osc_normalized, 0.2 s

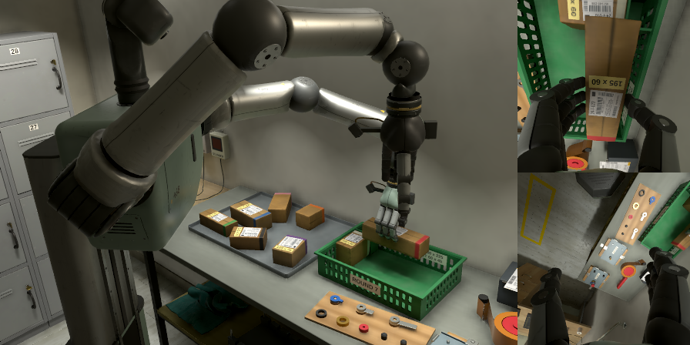R 560 -1 477, 0 0 -100, 0 100 0, 126, tips 0 -75 145, 23 74 147, 0 74 147, -23 74 147. L 591 457 140, -1 0 -100, 57 82 -1, 52, tips 0 38 145, 23 -33 147, 0 -33 147, -23 -33 147. Base. Camera 479 -877 869, -19 91 -37, 98 18 -7

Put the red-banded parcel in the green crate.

[0.002, -0.002, -0.001, 0.000, 0.000, 0.000, -1.00, 0.000, 0.000, 0.000, 0.000, 0.000, 0.000, 0.000, 0.000, 0.000, 0.000, 0.000, 0.000, 0.005, -0.008, -0.083, 0.002, -0.005, -0.001, 0.40, 0.000, 0.000, 0.000, 0.000, 0.000, 0.000, 0.000, 0.000, 0.000, 0.000, 0.000, 0.000, 0.000, 0.000, 0.000]
